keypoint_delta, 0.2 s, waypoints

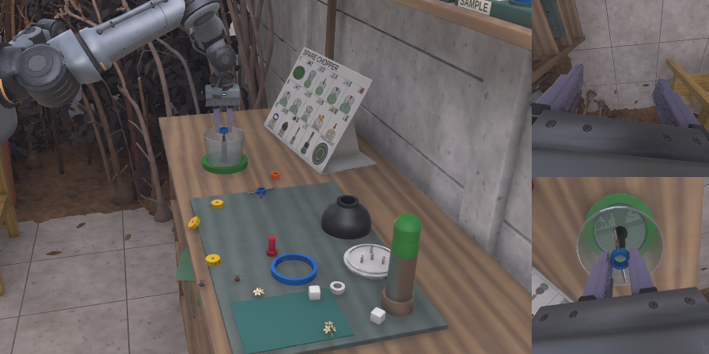R -122 598 1521, 0 100 0, -99 0 -11, 25. L -656 576 1734, 0 100 0, -100 0 3, 94. Base. Camera 716, 0 45 89, 100 0 0

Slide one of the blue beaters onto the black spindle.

R500508499493500499507500501 L500500500 B500500500
